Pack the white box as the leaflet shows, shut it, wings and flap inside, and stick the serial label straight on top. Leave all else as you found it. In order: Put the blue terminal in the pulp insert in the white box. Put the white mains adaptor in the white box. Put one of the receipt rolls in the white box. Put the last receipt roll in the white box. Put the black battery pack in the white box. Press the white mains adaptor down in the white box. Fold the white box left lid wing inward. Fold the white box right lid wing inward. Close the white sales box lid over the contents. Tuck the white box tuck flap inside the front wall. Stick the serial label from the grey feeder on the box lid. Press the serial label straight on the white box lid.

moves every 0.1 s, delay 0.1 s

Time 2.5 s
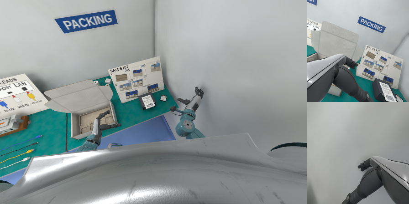C559 R551628337492550586584457533096t515488623i521606624m504606625e578613231 L442645308563547561571496430096t515512623i521394624m504394625e419602193 E494559

hold
Lm500502500
Li498500500m500519499
Li496500500m500544485
Li495500500m501555462
Lm502541456
Li498500500
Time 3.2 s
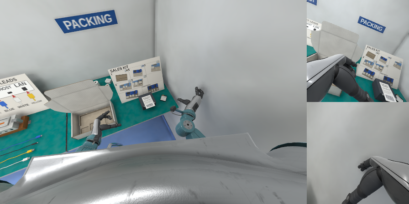C559 R551628337492550586584457533096t515488623i521606624m504606625e578613231 L442645308563547561571496430077t515512623i517395624m505447600e419602193 E494559

hold
Lm501502493
Li499501500m500500495
L498490510499503503500t500499500i499500500
L495475525498508509500t500490503i500509503m500500498
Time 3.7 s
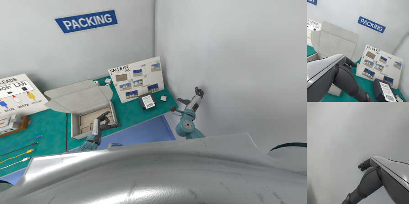C559 R551628337492550586584457533096t515488623i521606624m504606625e578613231 L442645308563548561571496430071t515512623i515396624m506457575e419602193 E494559

L491465534497512512500t500498501i500503501
L486462535496513512500t500498501
L484461534496513512500
L483460532496513513500
L482460531495513513500
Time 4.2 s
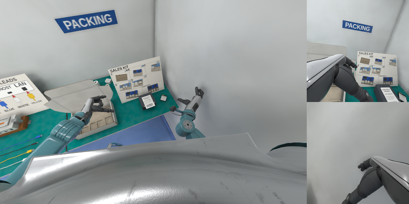C559 R551628337492550586584457533096t515488623i521606624m504606625e578613231 L436627325562565544554505416065t515508624i515399625m506457574e391596215 E494559

L480462531495513513500
L479466530495512513500
L478469529496512512500
L479474527497513512500
L479480526498513512500
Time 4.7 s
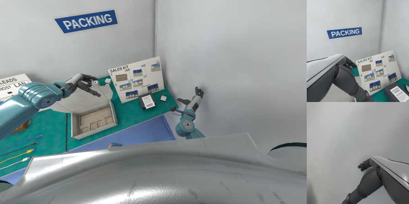C559 R551628337492550586584457533096t515488623i521606624m504606625e578613231 L424609341552582524531508405065t515508624i515399625m506457574e372574240 E494559

L479488524499513512500
L479496522500514512500
L485500515501511509500
L493501506
hold
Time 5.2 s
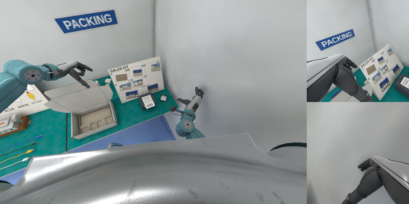C559 R551628337492550586584457533096t515488623i521606624m504606625e578613230 L414606351540591513508511401065t515508624i515399625m506457574e372568252 E494559

L500500500
hold
B499502499
B498507496
B496513491
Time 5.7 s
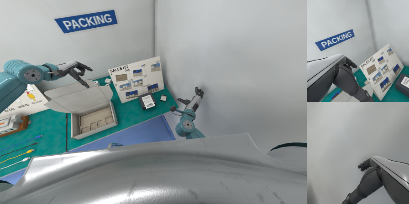C559 R550628337492551586584457533096t515488623i521606624m504606625e578613231 L414606351540591514508511401065t515508624i515399625m506457574e372569252 E494559

B493520487
B490528483
B489534479
B487539476
B485544473
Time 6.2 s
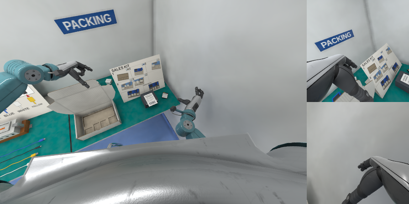C559 R550628337492550586584457533096t515488623i521606624m504606625e580613232 L414606351540591514508511401065t515508624i515399625m506457574e373569252 E494559

B484550469
B483554466
B482558464
B481561463
B480563461
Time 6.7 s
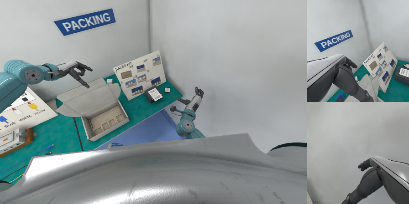C559 R550628337492550586584457533096t515488623i521606624m504606625e578613231 L414606351540591514508511401065t515508624i515399625m506457574e372569252 E494559

B480565459
B480567458
B479567459
B479567459
B480566459
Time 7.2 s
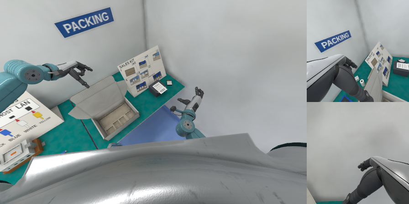C559 R551628337492550586584457533096t515488623i521606624m504606625e581613234 L414606351540591514508511401065t515508624i515399625m506457574e375569252 E494559

B480565460
B480562461
B481559463
B483555466
B484551468
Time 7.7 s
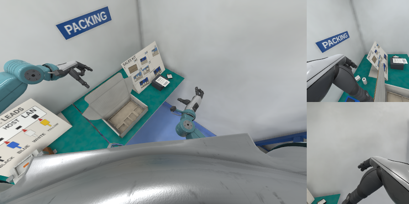C559 R551628337492550586584457533096t515488623i521606624m504606625e581613233 L414606351540591514508511401065t515508624i515399625m506457574e375569252 E494559

B485547471
B486542474
B488536478
B490529482
B493523485
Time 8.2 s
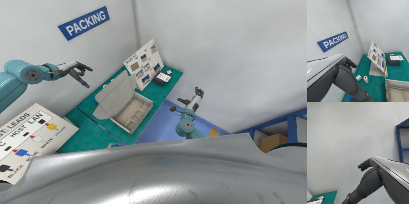C559 R551628337492550586584457533096t515488623i521606624m504606625e580613232 L414606351540591514508511401065t515508624i515399625m506457574e374569252 E494559

B495517489
B496510494
hold
hold
hold
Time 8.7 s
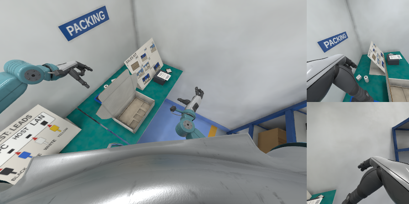C559 R551628337492550586584457533096t515488623i521606624m504606625e578613231 L414606351540591514508511401065t515508624i515399625m506457574e372569252 E494559

hold
hold
hold
hold
hold
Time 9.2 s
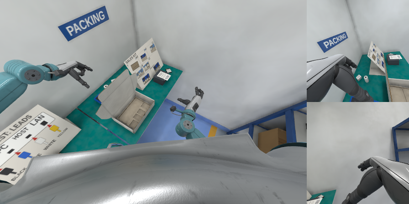C559 R551628337492550586584457533096t515488623i521606624m504606625e578613231 L414606351540591514508511401065t515508624i515399625m506457574e372569252 E494559

hold
hold
hold
R500504500e496504497 L500504500e501506500
R500510500e492511494 L500510500e501514500
R500517500e491518493 L500517500e501521500
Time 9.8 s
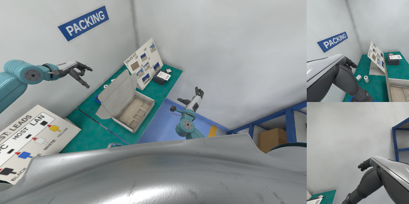C559 R551628337492550586584457533096t515488623i521606624m504606625e577613230 L414606351540591514508511401065t515508624i515399625m506457574e372569252 E494559

R500522500e492521494 L500522500e501525500
R500526500e492522495 L500527500e502527500
R500526500e493521495 L500526500e502526500
R500523500e494520496 L500522500e501524500
R500521500e495520497 L500521500e500522501
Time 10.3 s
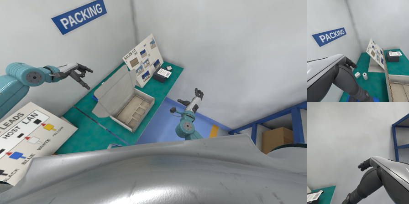C559 R551630336492550586584457533096t515488623i521606624m504606625e573613226 L414608350540591514508511401065t515508624i515399625m506457574e373572251 E494559

R500520500e495520497 L500521501e500522501
R500520500e496520498 L500521500e500522501
R500520500e496520498 L500520500e500522500
R500520500e496520497 L500520500e500522501
R500520500e495520497 L500519500e500522501
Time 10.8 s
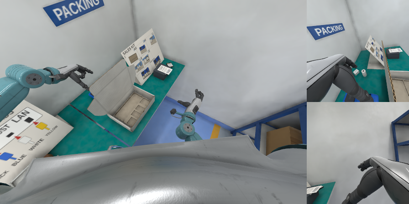C559 R551630335492550586584457533096t515488623i521606624m504606625e570613223 L414608348540591514508511401065t515508624i515399625m506457574e373572249 E494559

R500521500e495520497 L500521500e500522501
R500521500e495520497 L500521500e500522501
R500520500e494520497 L500520500e500522501
R500517500e493519496 L500517500e499521501
R500511500e493517496 L500511500e499518501
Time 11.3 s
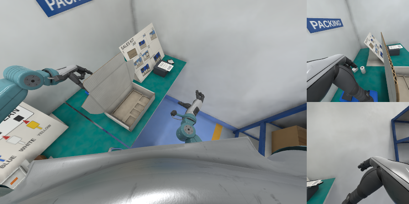C559 R551630333492550586584457533096t515488623i521606624m504606625e568612219 L415608346540591514508511401065t515508624i515399625m506457574e373573247 E494559

Re494509496 Le499510500
R500501500
hold
hold
hold
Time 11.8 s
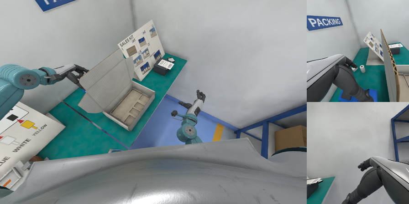C559 R551628331492550586584457533096t515488623i521606624m504606625e565611217 L415605345540591514508511401065t515508624i515399625m506457574e373573246 E494559

L492509505501505504500
L483517511502511509500
L480524513503513510500
L482528513503512510500
L484531512502512511500
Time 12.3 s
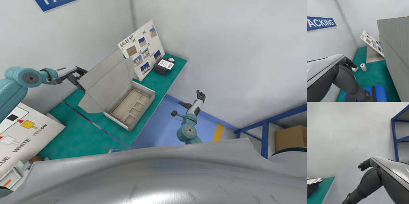C559 R551628331492550586584457533096t515488623i521606624m504606625e566611217 L407615350529595511490515402065t515508624i515399625m506457574e375575250 E494559

L486533512501512512500
L488536513501512512500
L490538513501512511500
L492540513501512512500
L493541513500512512500
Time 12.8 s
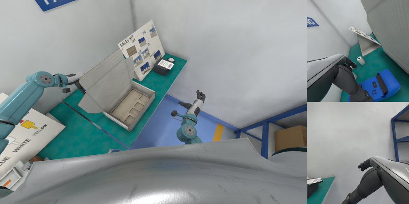C559 R551628331492550586584457533096t515488623i521606624m504606625e566611217 L401632356514599508468512406065t515508624i515399625m506457574e381580258 E494559

L494542514500512512500
L496540512500511511500
L498525507500506508500
L499509502
L499501500500500501500
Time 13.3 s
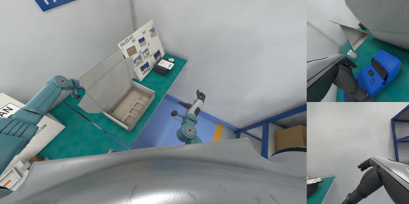C559 R551628331492551586584457533096t515488623i521606624m504606625e565611217 L398650362498600507451505413065t515508624i515399625m506457574e392585270 E494559

L500500500
hold
hold
hold
L500506501
L500511502
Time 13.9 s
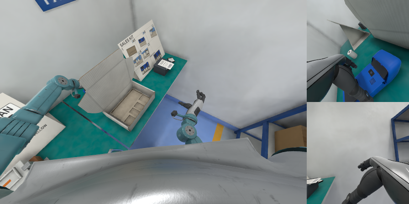C559 R551628331492550586584457533096t515488623i521606624m504606625e565611217 L398650362498600507451505413065t515508624i515399625m506457574e392585271 E494559

L500513502
L499513502
L500514502
L500513502
L500508501501501501500
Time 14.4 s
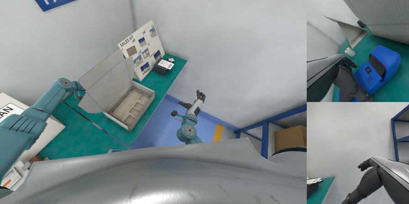C559 R551628331492550586584457533096t515488623i521606624m504606625e566611217 L398658363498600507451505413065t515508624i515399625m506457574e398586275 E494559

hold
L499500500500500500500
hold
hold
Lt500497500i500503500
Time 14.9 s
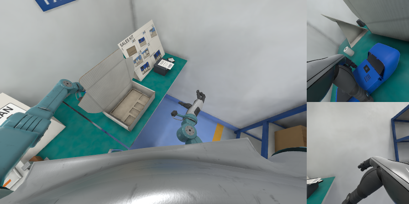C559 R551628331492550586584457533096t515488623i521606624m504606625e566611217 L397659363497600507450505414065t515508624i515399625m506457574e399586276 E494559

Lt500495500i500505500
Li500505500
Lt500496500i500505500
Lt500496500i500505500
Lt500495500i500501500
Lt500496500
Lt500494501i500509501
Lt500480500i501525500m500500498
Lt501466498i502538497m500500497
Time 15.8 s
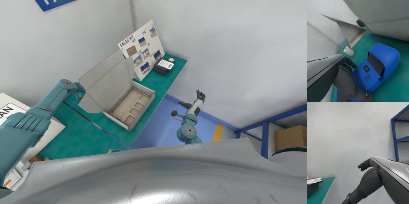C559 R551628331492550586584457533096t515488623i521606624m504606625e566611217 L398659363497600507450505414053t515499624i515405625m506457574e399586276 E494559

Lt502462496i503540495m500500497
L500500499t502461496i503540495m500500497
Lm500500497
Lm500500497
Lm500500497
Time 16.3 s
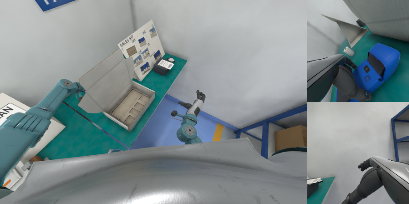C559 R551628331492550586584457533096t515488623i521606624m504606625e566611217 L398659363497600507450505413051t515498625i515408625m506457569e399586275 E494559

L499498500
L499486501500499500500m500500497
L499470504500497500500
L499455508500495500500
L498445510500493499500t502461495m500499498
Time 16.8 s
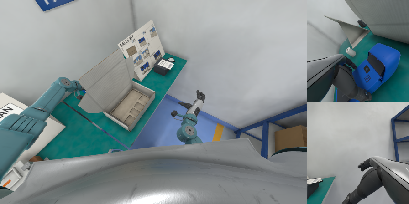C559 R551628331492550586584457533096t515488623i521606624m504606625e566611217 L397653363497600507452505412051t515499625i515409625m506457565e395585273 E494559

L498442511500492498500
L500443510500492498500e485479501
L502443509500492498500e487479502
L504443508500492498500e490481504
L507444506500492497500e493482505
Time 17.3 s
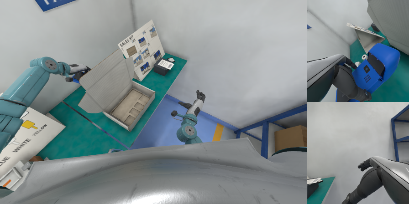C559 R551628331492550586584457533096t515488623i521606624m504606625e566612217 L397621369499600506466506406052t515499625i515408625m506456563e386573273 E494559

L509444505500492496500
L512444503500492495500
L515445500499492494500
L518446498499493493500
L522448496500493492500
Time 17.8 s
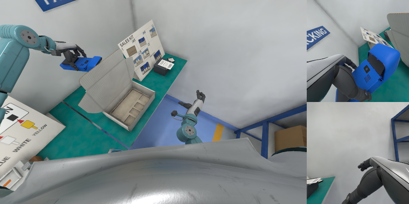C559 R551628331492550586584457533096t515488623i521606624m504606625e566611217 L403594371505600506480507402052t515499625i515408625m506456563e384566276 E494559

L526451493500493492500
L529454490500494491500
L533457487500495490500
L537461484500495489500
L540466482500496488500e501494504
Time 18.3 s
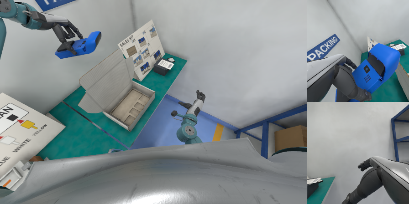C559 R551628331492550586584457533096t515488623i521606624m504606625e566611217 L418569366520598508493509401052t515499625i515408625m506456563e385560279 E494559

L541469480500496488500
L542474479500496488500
L545477478501496488500
L547482477500496489500
L547487476499495490500
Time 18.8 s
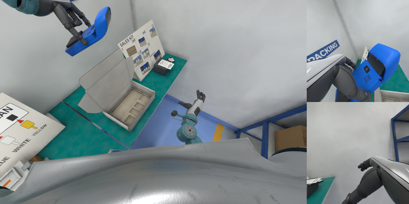C559 R551628331492550586584457533096t515488623i521606624m504606625e566611217 L441553355540591511503510401052t515499625i514409625m506456563e387559282 E494559

L549495477499493492500
L548506478498491495500
L542522482496490501500
L534537486495490506500
L522547492494490510500
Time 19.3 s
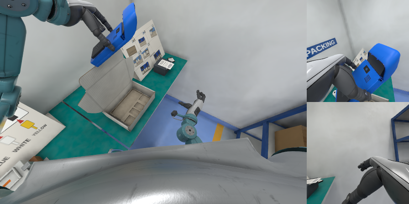C559 R551628331492550586584457533096t515488623i521606624m504606625e565611217 L466555344547587514519506402052t515499625i514408625m506456563e396561290 E494559

L512552497494490512500
L505553501494490513500
L501554502494491514500e514512502
L498554502494490513500e513512501
L496554502494489512500e514515500
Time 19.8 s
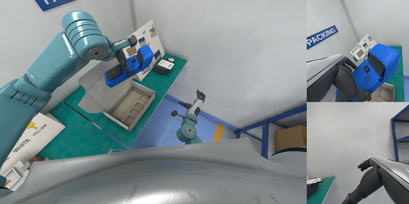C559 R551628331492551586584457533096t515488623i521606624m504606625e565611217 L472583342524597511536502407052t515499625i514408625m506456563e406569293 E494559

L494554502494489511500e514517498
L492554502495488510500e514518496
L489553501496486508500e513518495
L488552501496485507500e513518494
L485552501497485506500e512518493
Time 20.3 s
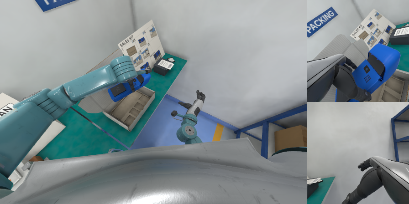C559 R551628331492550586584457533096t515488623i521606624m504606625e565611217 L466616343501600503558502419052t515499625i514408625m506456563e415580291 E494559

L484552501497484505500e511518492
L481551500498483503500e511518491
L480548500498483502500e511517491
L481542500499485502500e509514492
L484533500500488501500e508510494
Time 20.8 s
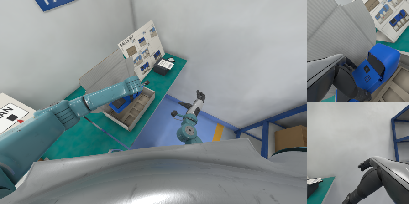C559 R551628331492551586584457533096t515488623i521606624m504606625e566611217 L457644343494600497580503440052t515499625i515408625m506456563e421589286 E494559

L490518500500493500500e504505496
Le501501499
hold
L500498500
hold
hold
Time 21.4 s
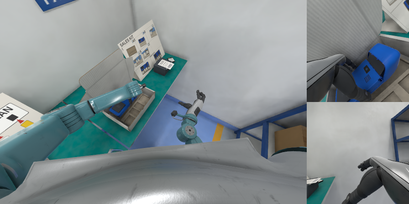C559 R551628331492550586584457533096t515488623i521606624m504606625e566611217 L453651343494600496585503447052t515499625i515409625m506456563e422591285 E494559

L502501499502500500500
L503503499
L503505500502501501500
L501506500
L500507499500500500500
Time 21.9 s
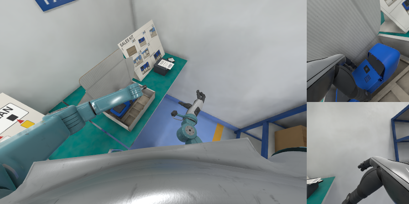C559 R551628331492550586584457533096t515488623i521606624m504606625e566611217 L454653343493600499584505446052t515499625i515409625m506456563e423591285 E494559

L500506500
L500506500
L500505500
L500503500
hold
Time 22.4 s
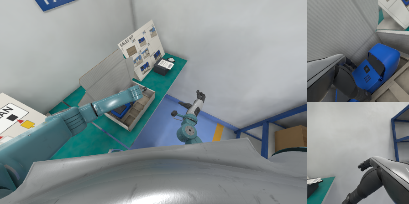C559 R551628331492550586584457533096t515488623i521606624m504606625e566611217 L454657343493600499584505447052t515499625i515409625m506456563e424593284 E494559

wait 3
L501499500t501480500i502520500
Lt499500500i500501500
L502499499t500501500i500499500
L502499498t500501500i499498500
Lt500501500i499498500
L502500499t500502500i500498500
